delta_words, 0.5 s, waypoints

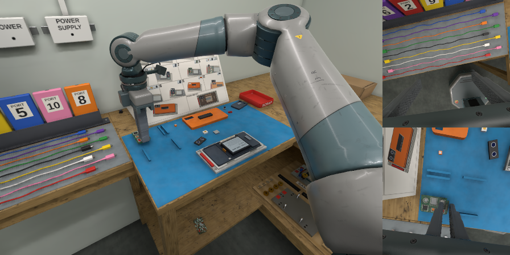R -150 356 474, 0 100 0, 53 0 -85, 15. L -454 157 236, 0 100 0, 88 0 47, 128. Base. Head -28 34. Camera 383, 0 56 83, 100 0 0

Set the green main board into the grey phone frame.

R down 1 close 15 L right 0 tipaway 0 B500500500
